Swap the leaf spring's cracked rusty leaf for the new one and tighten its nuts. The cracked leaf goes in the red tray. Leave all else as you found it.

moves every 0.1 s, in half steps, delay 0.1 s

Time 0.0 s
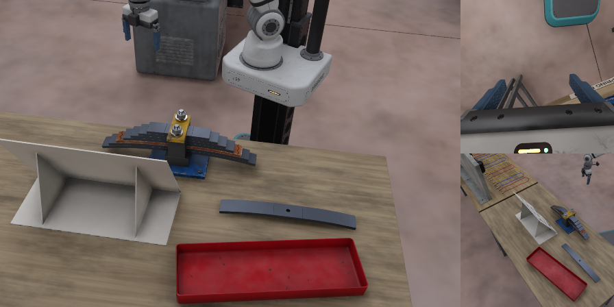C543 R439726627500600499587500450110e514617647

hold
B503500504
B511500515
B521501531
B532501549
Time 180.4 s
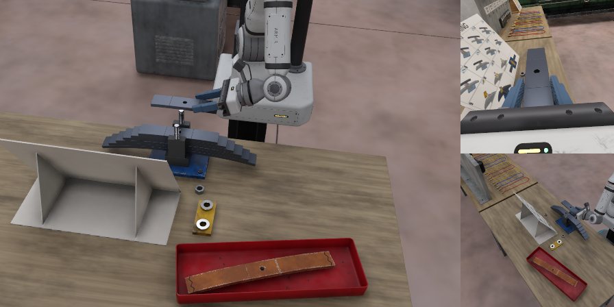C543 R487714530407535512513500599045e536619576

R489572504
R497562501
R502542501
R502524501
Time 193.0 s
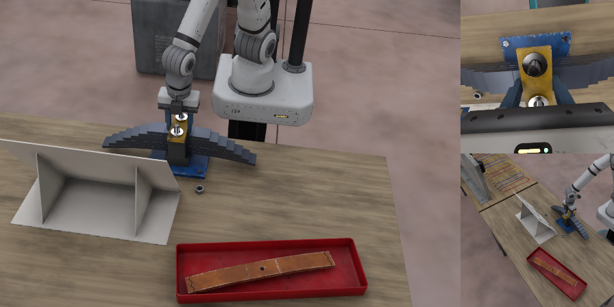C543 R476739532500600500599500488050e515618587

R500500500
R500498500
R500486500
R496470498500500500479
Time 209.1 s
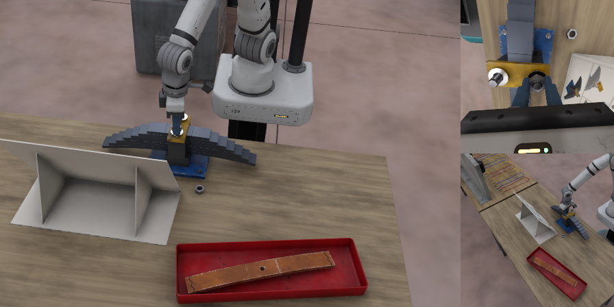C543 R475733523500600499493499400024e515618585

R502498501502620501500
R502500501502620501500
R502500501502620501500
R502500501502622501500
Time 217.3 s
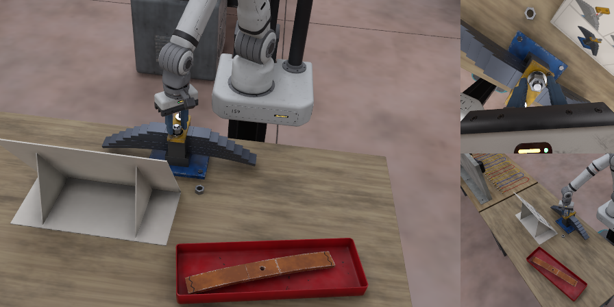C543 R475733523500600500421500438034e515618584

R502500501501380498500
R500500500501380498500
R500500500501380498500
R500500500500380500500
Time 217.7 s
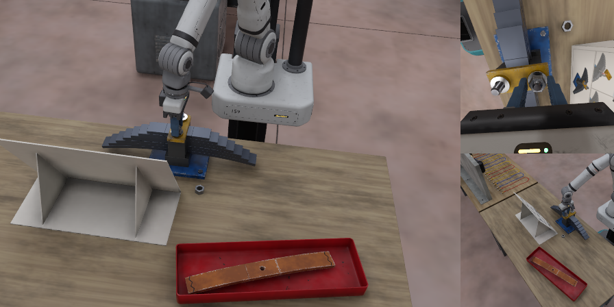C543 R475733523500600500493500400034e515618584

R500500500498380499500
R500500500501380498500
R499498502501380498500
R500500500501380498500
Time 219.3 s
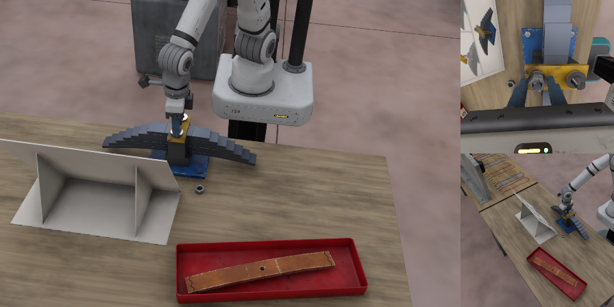C543 R475733523500600500498500600034e515618584

R500498500500480500500
hold
R500498500500498500500
hold
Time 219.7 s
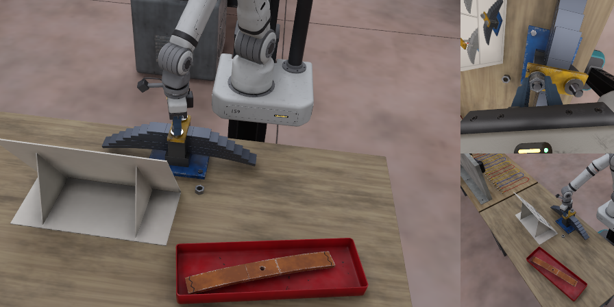C543 R475733523500600500484500599024e515618585

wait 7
R500496500500542500500
R500496500500586500500
R500498500500614500500
R500498500500618500500
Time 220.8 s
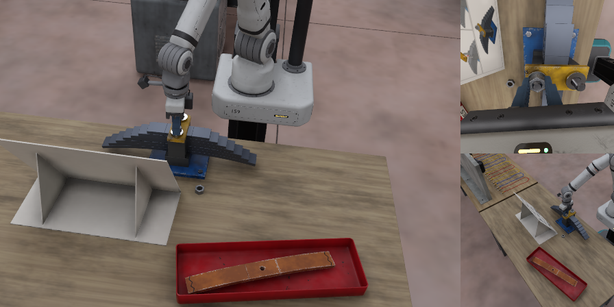C543 R475733523500600500511500599024e515618585

R500498500501620503500
R500498500501620503500
R500498500500620500500
R500498500500620500500
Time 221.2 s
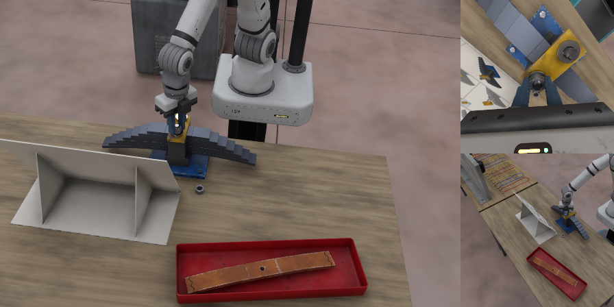C543 R475733523500600500580500560024e515618584

R502498501500622500500
R502498501499622502500
R502498501499620502500
R502498501499620502500
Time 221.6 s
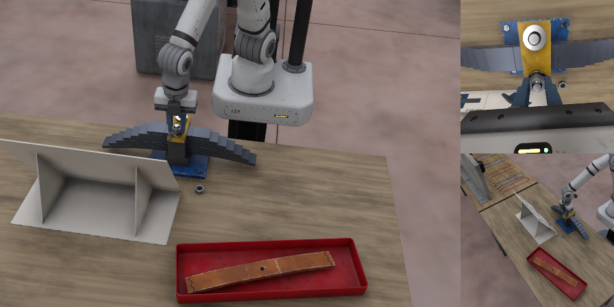C543 R475733523500600500598500480024e515618584

R502498501499620502500
R502498501501622503500
R502498501501622503500
R502498501501620503500
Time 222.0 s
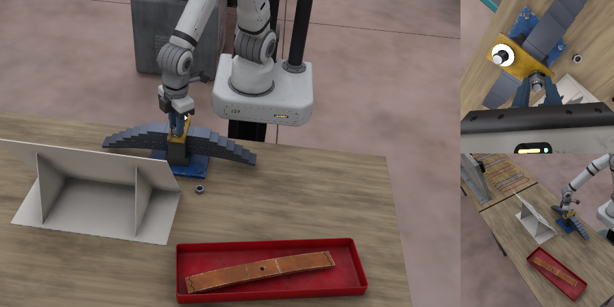C543 R475733523500600500551500414024e515618584

R502498501501620503500
R502498501501620503500
R502498501502620501500
R502498501500620500500
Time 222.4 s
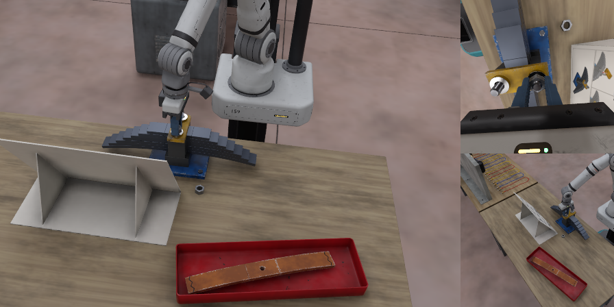C543 R475733523500600500481500402024e515618584

R502498501502622501500
R502498501502622501500
R502498501501622503500
R502498501501618503500
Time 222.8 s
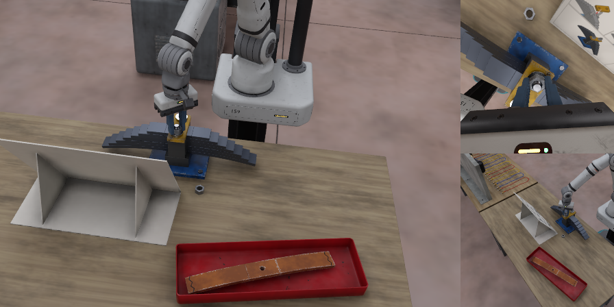C543 R475734523500600500409500458024e515618584

R502498501500602500500
R502498501500582500510
R500498500500548500500
R500498500500520500500
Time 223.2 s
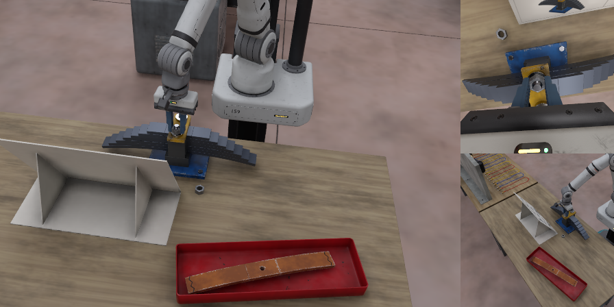C543 R475734523500600500404500527025e515618584

R500498500
R500500500500492500500
R500500500500454500500
R500500500500410500500
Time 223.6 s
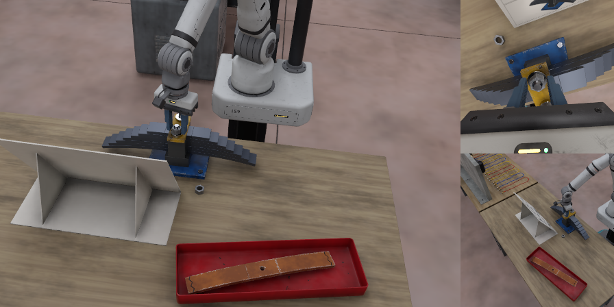C543 R475733523501600500406500534034e515618584

R500500500500386500500
R500500500500380500500
R500500500500380500500
R500498500501380498500
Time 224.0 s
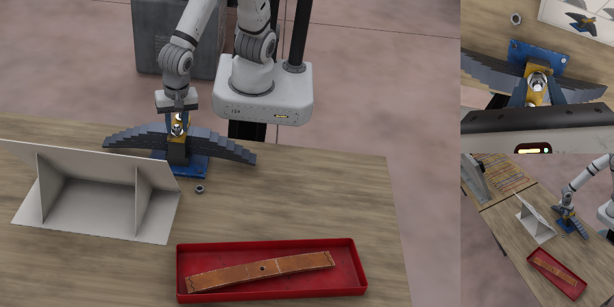C543 R475733523500600500406500466034e515618584

R499498502501380498500
R499500502501380498500
R500500500500380500500
R500500500500378500500
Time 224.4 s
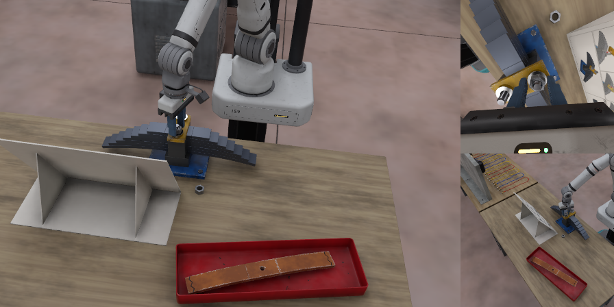C543 R475733523500600500452500412034e515618584

R500500500501378498500
R500500500501380498500
R500500500501380498500
R500498500500380500500
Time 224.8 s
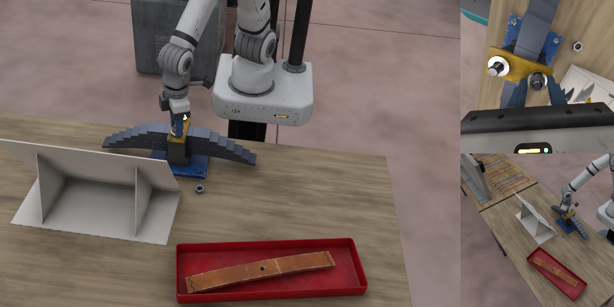C543 R475733523500600500534500406034e515618584

R500498500500380500500
R500500500501380498500
R502500501501380498500
R500500500501380498500
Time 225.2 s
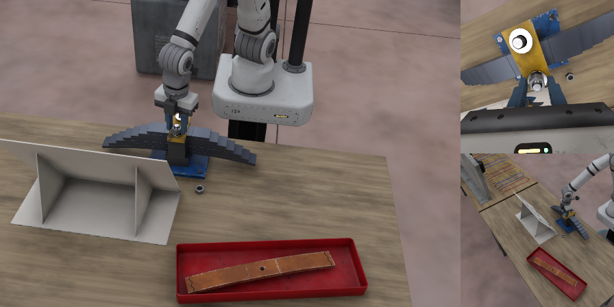C543 R475733523500600500596500471034e515618584

R500500500500380500500
R500500500500380500500
R500500500500380500500
R500498500501380498500
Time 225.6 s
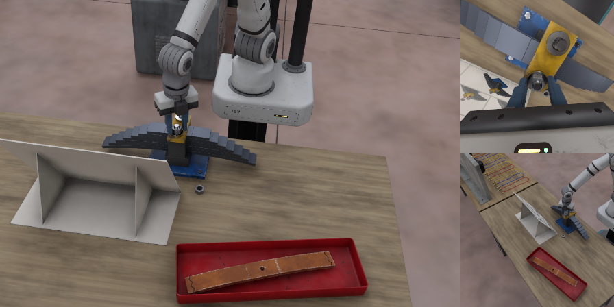C543 R475733523500600500586500551034e515618584

R500500500501380498500
R500500500501384498500
R500500500498402499500
R500498500498426499466
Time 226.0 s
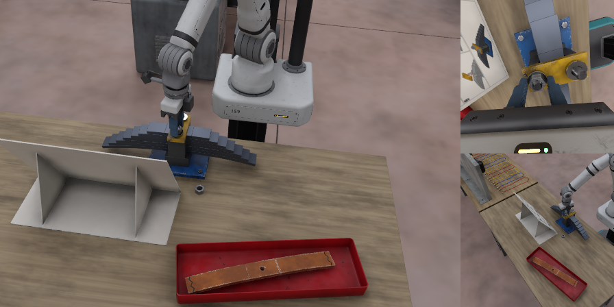C543 R475733523500600500530500595034e515618584

R499500502500456500500
R499500502500480500500
hold
hold
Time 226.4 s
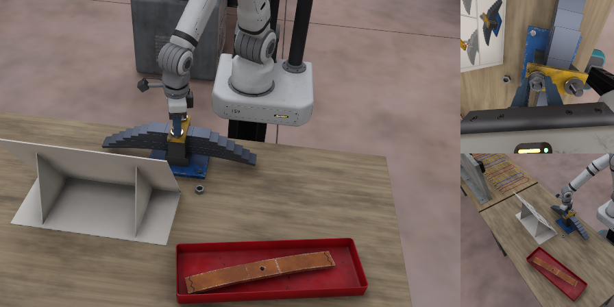C543 R475733523500600500485500599025e515618584

R500500500500500500500
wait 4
R500502500
hold
hold
R500502500500542500500
R500502500500586500500
R500502500500612500500
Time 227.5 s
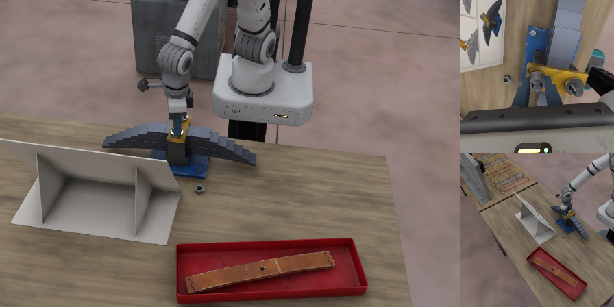C543 R475733523500600500492500600024e515618584

R500502500499614502500
R500502500499616502500
R500502500499616502500
R500502500500616500500
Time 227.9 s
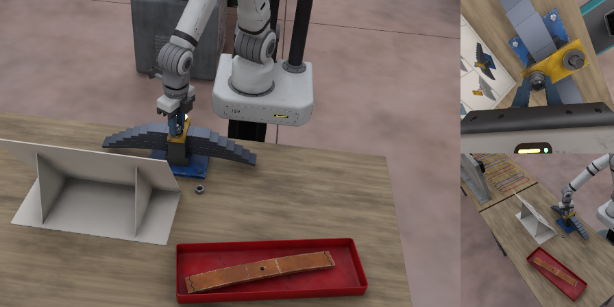C543 R475733523500600500564500577024e515618584

R500502500500616500500
R502502501499616502500
R502502501501614503500
R502502501501614503500
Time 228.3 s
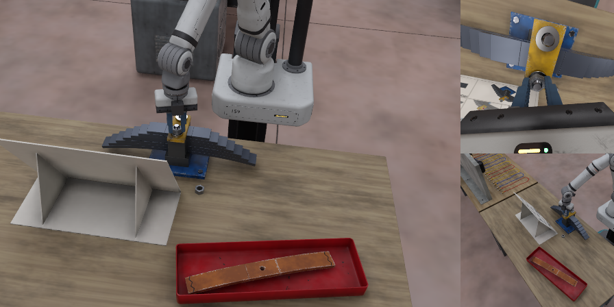C543 R475733523500600500600500508024e515618584

R502502501500616500500
R502502501499616502500
R502502501499614502500
R502502501499614502500
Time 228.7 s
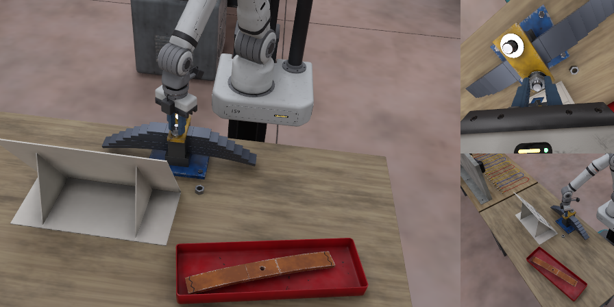C543 R475733523500600500582500442024e515618584

R502502501502612501500
R502502501502600501500
R502502501502586501500
R502502501502570501500
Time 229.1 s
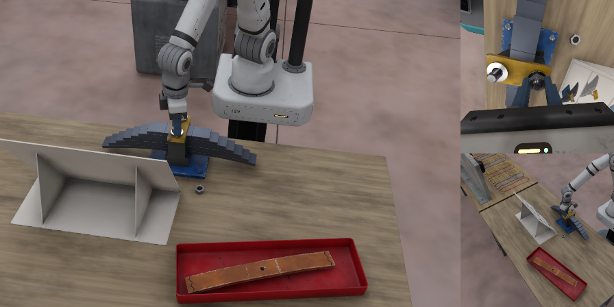C543 R475733523500600500518500402024e515618584

R502502501502558501500
R502502501502552501500
R502502501502550501500
R502502501502550501500
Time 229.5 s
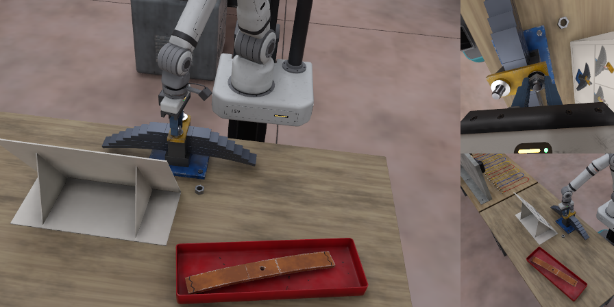C543 R475734523500600500472500404024e515618584

R502502501502552501500
R502502501502552501500
R502502501502552501500
R502502501502552501500
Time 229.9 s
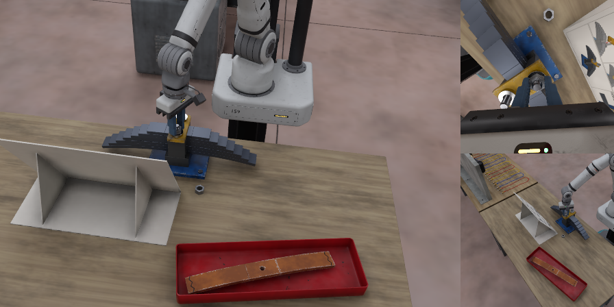C543 R475734523500600500438500422024e515618584

R502502501502552501500
R502502501502552501500
R502502501500552500500
R502502501500552500500
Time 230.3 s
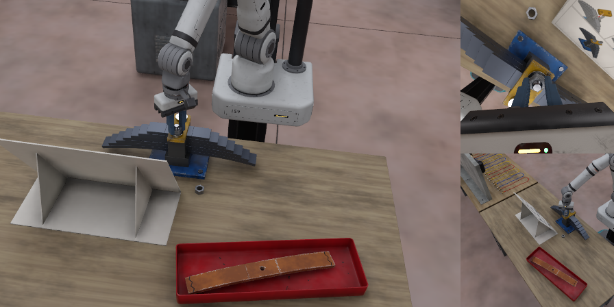C543 R475734523500600500415500448024e515618584

R502502501500548500500
R502502501500534500500
hold
hold
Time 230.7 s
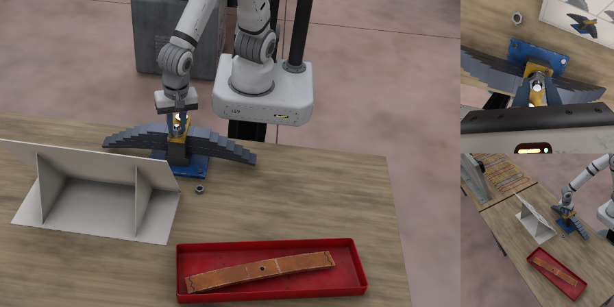C543 R475734523500600500403500475024e515618584

hold
R502502501500502500513
hold
hold
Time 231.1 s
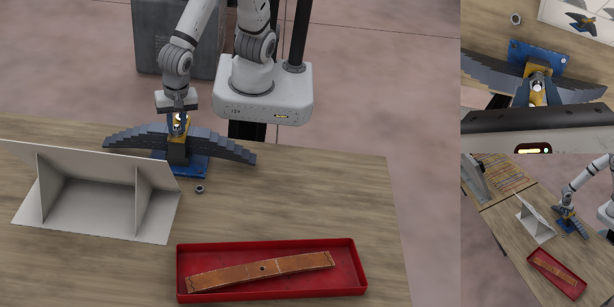C543 R475734523500600500403500476028e515618584

hold
R500492500
R500480500
R501464498500496500500
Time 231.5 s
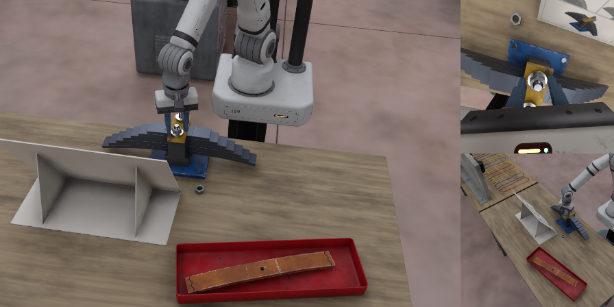C543 R475734523500600500403500477037e515618584

R503452493500486500500
R510456485500466500505
R517474473500442500500
R525498461500418500500
